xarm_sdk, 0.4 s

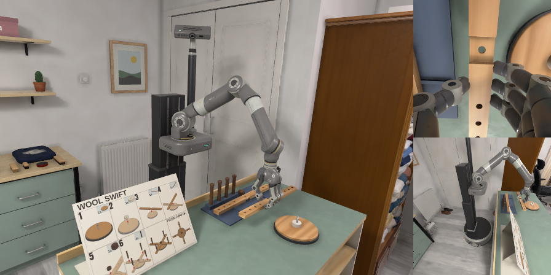R 649 36 100, -1 -1 -100, 100 0 -1, 30, tips 0 -30 175, 30 23 178, 0 23 178, -30 23 177. Base. Camera 1265 -997 710, -69 68 -25, 70 72 4
arm.set_servo_cartesian([649.0, 36.0, 99.7, -179.6, 0.3, 90.2])
arm.set_gripper_position(168)
arm.move_thumb(0.0, -30.5, 175.0)
arm.move_index(30.3, 22.8, 178.5)
arm.move_middle(0.0, 23.0, 177.9)
arm.move_ring(-30.3, 23.0, 177.5)
base.move(0.0, 0.0, 0.0)

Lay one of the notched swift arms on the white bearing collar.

arm.set_servo_cartesian([745.6, 21.2, 113.9, -180.2, 0.1, 89.9])
arm.set_gripper_position(86)
arm.move_thumb(0.0, -9.7, 167.6)
arm.move_index(30.3, 9.4, 174.1)
arm.move_middle(0.0, 11.7, 174.6)
arm.move_ring(-30.3, 10.6, 173.6)
